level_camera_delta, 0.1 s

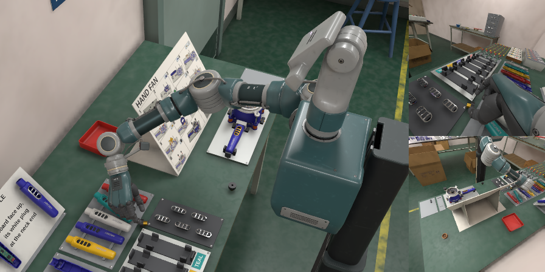R -130 1159 794, 44 88 -17, -10 -14 -99, 19, tips 15 23 124, 15 71 125, 6 43 75, -10 40 66, -22 39 59. Base. Camera 1963, 4 72 69, 100 -5 0

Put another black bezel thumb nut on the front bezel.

R500516499493501499501t500500500i500500500m500500500r500500500l501500501 B500500500
